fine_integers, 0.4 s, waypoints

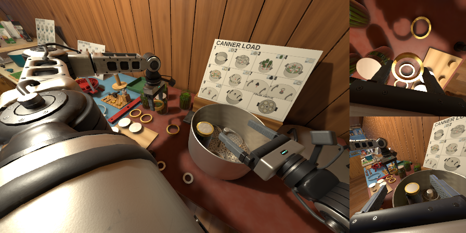R 373 98 254, 26 95 -17, 96 -27 0, 105. L 339 482 141, 0 0 -100, -91 -41 0, 72. Base. Head 49 45. Camera 94 61 521, 47 53 -70, 75 -66 0
37272,9798,25408,-15500,-11803,-13034,10545,33900,48154,14148,-26324,17087,-9,7157,0,0,0,8509,7797

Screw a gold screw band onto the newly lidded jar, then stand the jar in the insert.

37276,9798,25374,-15504,-11802,-13030,10545,38847,52854,16734,-30599,7123,-13,6155,3,6,3,8505,7797
